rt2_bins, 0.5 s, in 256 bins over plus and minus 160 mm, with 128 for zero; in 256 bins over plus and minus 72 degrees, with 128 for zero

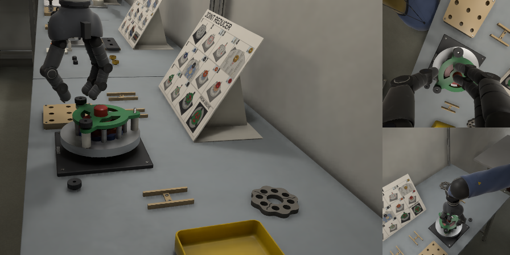R 446 -455 145, 0 1 -100, 99 11 0, 35, tips 0 -29 176, 15 28 178, -15 28 178. Base. Camera 140 -1259 450, 56 72 -41, 81 -58 8

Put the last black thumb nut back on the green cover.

0 102 70 126 129 128 199 196 128 128 128 128 128 128 128 128 128 128 128 128
